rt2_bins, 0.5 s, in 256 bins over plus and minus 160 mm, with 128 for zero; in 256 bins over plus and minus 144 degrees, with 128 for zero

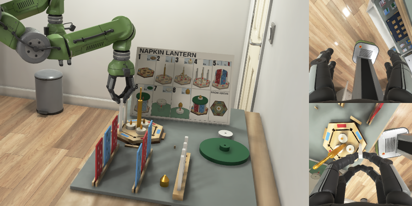R 474 -194 159, 0 0 -100, -99 16 0, 4, tips 18 -10 146, 18 10 146, -18 5 145, -18 -5 145. L 346 171 221, 0 0 -100, 20 -98 0, 126, tips 18 74 147, 18 -74 147, -18 -74 147, -18 74 147. Base. Camera -70 -1344 657, 48 79 -37, 87 -49 7

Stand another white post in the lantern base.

0 128 128 119 128 128 128 255 128 128 128 128 128 128 128 128 128 128 128 128 128 128 128 128 128 128 0 128 128 128 128 128 128 128 128 128 128 128 128 128 128 128
